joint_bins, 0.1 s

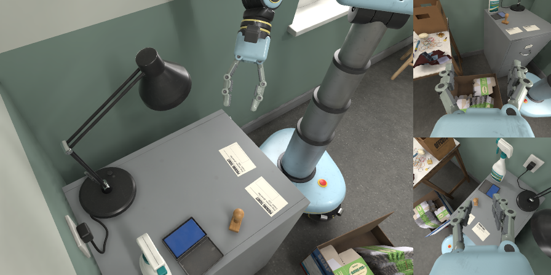R joints -43 132 134 5 -43 -50, 452 -353 392, 70 -2 -72, -3 -100 0, 44. L joints 2 36 69 -72 70 -101, 448 341 201, 43 -81 -40, -89 -45 -5, 104. Torso joints 582. Camera 923 -366 876, -60 -7 -79, -18 98 5

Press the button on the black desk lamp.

136 123 130 138 130 116 108 128 128 128 128 128 128 255 121
